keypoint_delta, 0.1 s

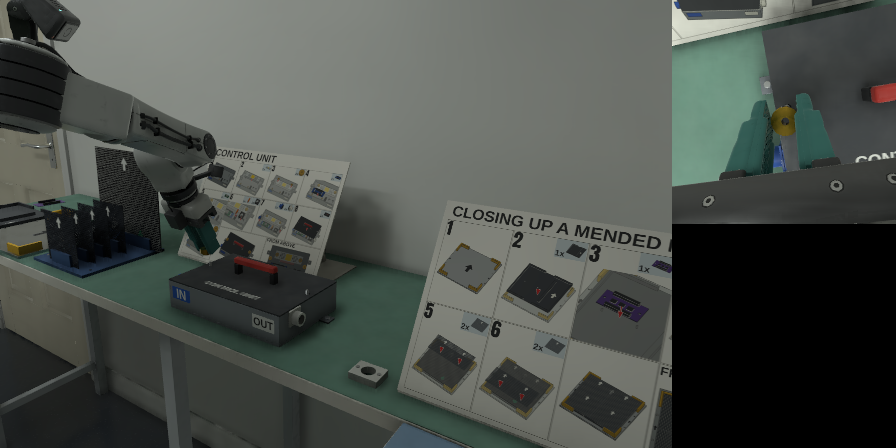R -265 344 990, 23 91 35, 84 0 -55, 23. Base. Camera 452, 0 29 96, 100 -1 0

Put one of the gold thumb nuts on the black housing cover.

R502505502519501488482501512
